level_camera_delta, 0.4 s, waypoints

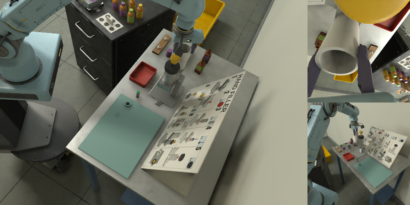R 178 654 617, 0 100 0, -100 0 -6, 55. Base. Camera 1689, 12 86 50, 99 -14 0

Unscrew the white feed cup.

R510501480500410500489 B500500500
